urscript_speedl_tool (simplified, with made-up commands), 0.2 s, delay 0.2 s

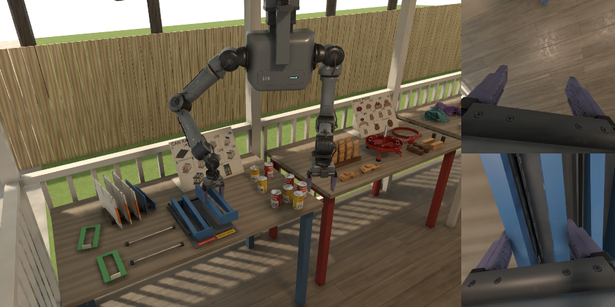R -125 984 1471, -3 100 -5, -87 -5 -49, 84. L 370 830 1295, 0 100 0, 100 0 -1, 94. Base. Camera 1872, -2 44 90, 100 4 0

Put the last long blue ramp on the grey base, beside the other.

right: speedl(in_tool([-0.003, 0.027, 0.036, 0.00, 0.00, 0.00]), a=5)
right: rq_move(55)
left: speedl(in_tool([0.000, 0.000, 0.000, 0.00, 0.00, 0.00]), a=5)
left: rq_move(0)
set_base([0.000, 0.000, 0.00])
